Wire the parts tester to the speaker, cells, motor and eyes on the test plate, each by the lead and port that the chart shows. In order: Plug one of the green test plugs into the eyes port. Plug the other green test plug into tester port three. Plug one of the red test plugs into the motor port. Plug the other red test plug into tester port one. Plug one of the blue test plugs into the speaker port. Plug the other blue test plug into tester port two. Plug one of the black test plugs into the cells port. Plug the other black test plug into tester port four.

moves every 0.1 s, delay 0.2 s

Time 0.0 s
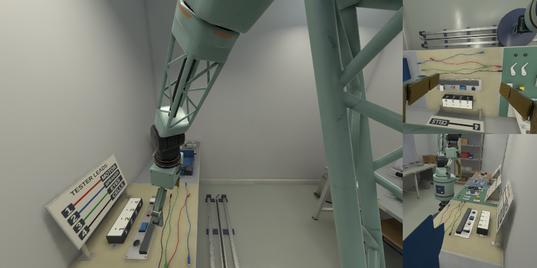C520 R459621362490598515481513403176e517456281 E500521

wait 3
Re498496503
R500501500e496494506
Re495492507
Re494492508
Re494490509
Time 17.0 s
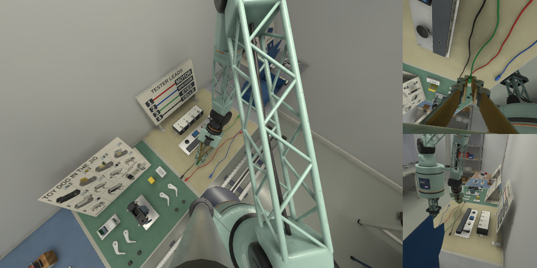C565 R492711301461578451587514453011e523528357 E542566

R512487522511501516500
R513489523513501515500
R513491524514501514500
R513492524515500513500
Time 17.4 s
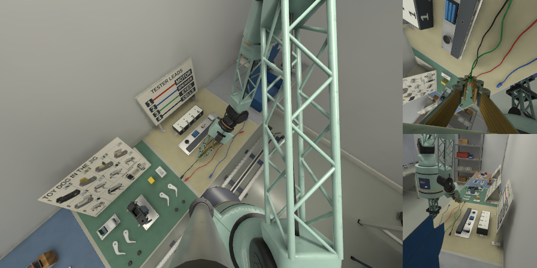C565 R497705310444574463581540458011e545525356 E542566

R513493524515500511500
R513494524516500510500
R513495524518500509500
R513496524518500507500
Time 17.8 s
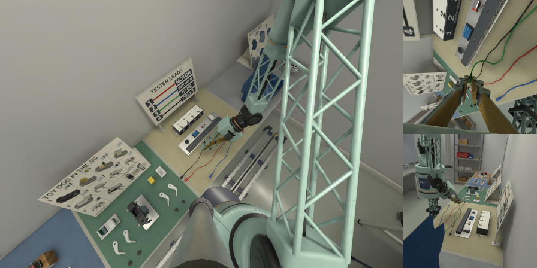C565 R503702321433571478574561471011e562525355 E542566

R513496523518500506500
R513496523519499504500
R513497523519499503500
R512497522519499502500
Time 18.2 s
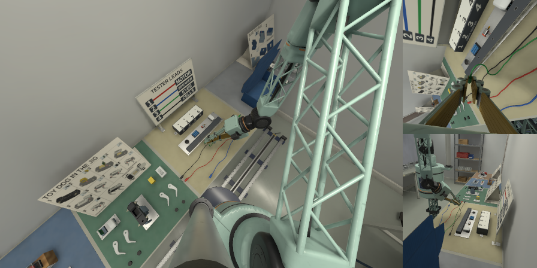C566 R508700330427568496568572490011e574526353 E542566

R512499522519498501500
R513499522520498500500
R513500522519498499500
R512500522519498497500
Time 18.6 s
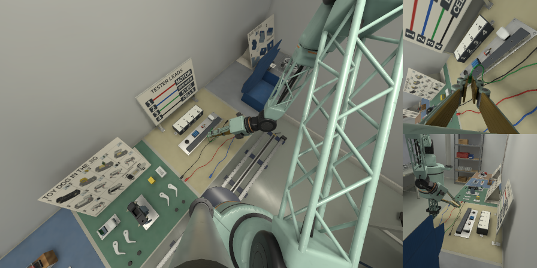C565 R514699340426566512567573513011e583528352 E542566

R511501521519497496500
R511502521519497495500
R511502521518497495500
R511502520517497494500
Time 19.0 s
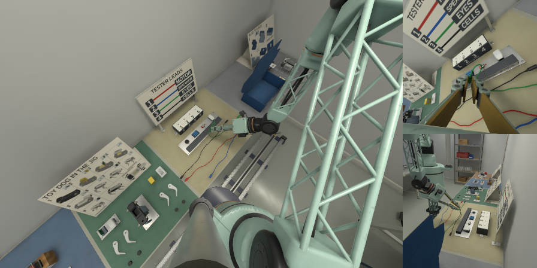C565 R519700349428565526569562536011e587530351 E542566

R511502519517497492500
R511504519517497491500
R510505520517496491500
R509505520517496491500
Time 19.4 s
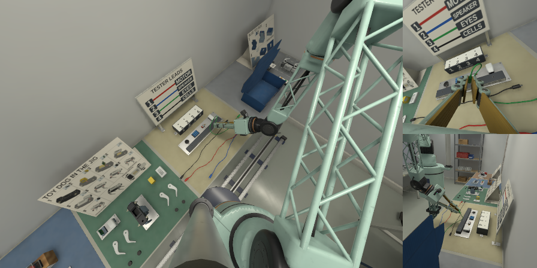C565 R524701358433564538572544553011e589532352 E542566

R508506519516495490500
R507508518515495489500
R505510518514495489500
R503513519513496491500
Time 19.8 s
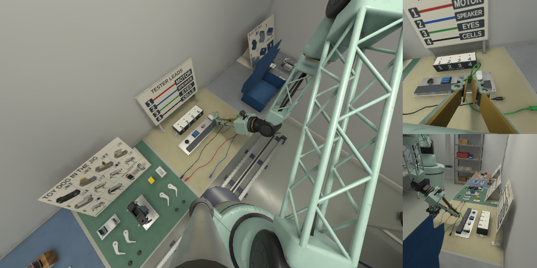C565 R528704366439564547572519567011e589535353 E542566

R501516517510497492500
R498517513507498495500
R496514508503499497500
R496509503
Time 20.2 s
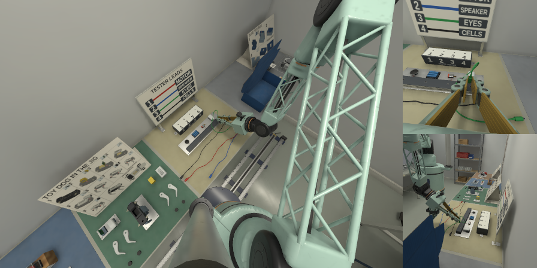C565 R529710373443563553568501573011e586542357 E542566

R498503500500500499500
hold
hold
hold
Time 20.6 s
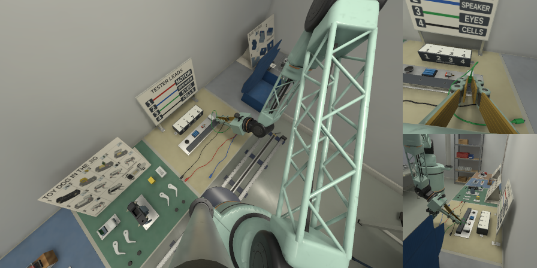C565 R528712374444563553568499573011e584545358 E542566

hold
hold
hold
hold
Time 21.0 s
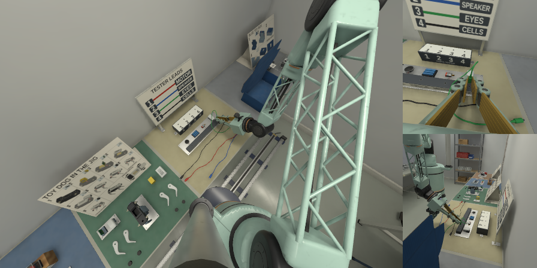C565 R528712374444563553568500573011e584544358 E542566

hold
hold
R500507501501500500500
R501514502502500499500
